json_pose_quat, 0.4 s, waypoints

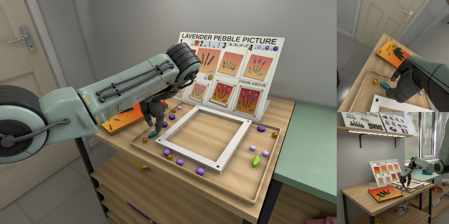R 504 -121 49, 0 0 -100, 46 89 0, 12, tips 20 34 148, 20 78 150, 8 53 90, -13 49 80. Base. Camera 50 -395 416, 77 37 -52, 40 -91 -6
{"arm": {"position": [0.504, -0.121, 0.049], "rotation": [0.002, 0.236, 0.972, 0.002], "gripper": 0.012, "thumb": [0.020, 0.034, 0.148], "index": [0.020, 0.078, 0.150], "middle": [0.008, 0.053, 0.090], "ring": [-0.013, 0.049, 0.080]}, "base": [0.000, 0.000, 0.000]}

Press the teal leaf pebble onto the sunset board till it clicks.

{"arm": {"position": [0.501, -0.118, 0.029], "rotation": [0.001, 0.242, 0.970, 0.002], "middle": [0.008, 0.053, 0.089]}}
